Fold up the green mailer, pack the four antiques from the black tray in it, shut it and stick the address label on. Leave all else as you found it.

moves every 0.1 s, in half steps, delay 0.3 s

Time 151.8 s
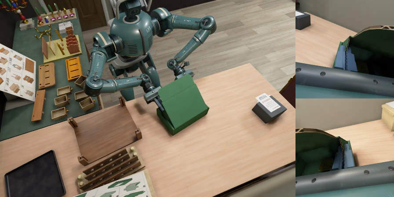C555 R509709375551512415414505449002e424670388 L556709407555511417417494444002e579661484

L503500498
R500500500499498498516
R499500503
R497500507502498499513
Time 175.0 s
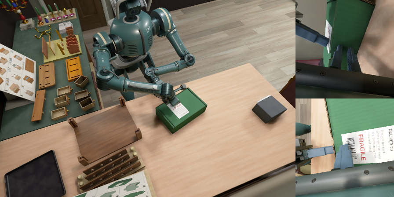C555 R523719397523592533560513421002e438659391 L518729406552534422481594528014e557718481

R411452459501500502525e422484500 L576444549528500518520
R412452461e422486504 L574444550528498518500
R412452461500500500524e429488507 L573444549526498519518e552454534
R412452458e433490509 L573444549526500519500e563426541
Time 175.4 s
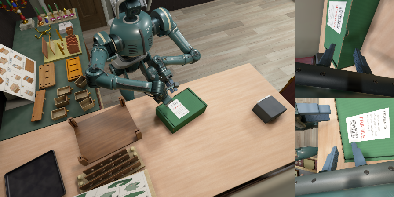C555 R508704389522592533560514421041e421652391 L531717418546555430470584546053e570712490

R417456462e443494510 L569448546525500517500e565412547
R447472476 L542466530516500511500e539438532
L515490512
L501502502
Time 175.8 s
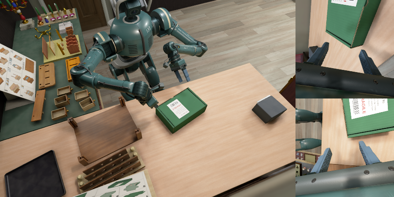C555 R489694381523591533560514421070e407650393 L547705429538572442460569560075e583699499

hold
hold
R500500500
L499502498
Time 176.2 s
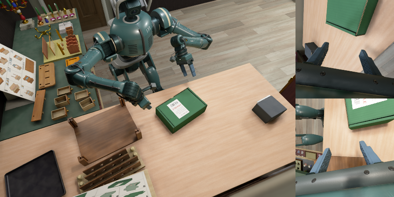C555 R485692379522592534560514421070e405650393 L551703431536577446458564564075e584696501

hold
hold
L502500499
hold
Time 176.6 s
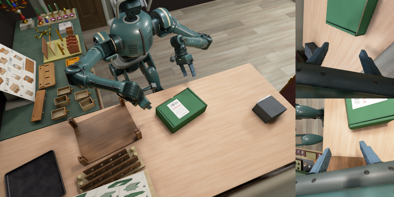C555 R485692379522592534560514421070e405650393 L550703431536576446458564564075e584696500

hold
hold
hold
hold
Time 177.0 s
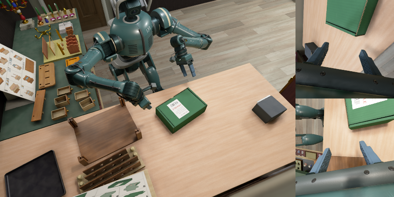C555 R485692379522592534560514421070e405650393 L550703431536576446458564564075e584696501

done
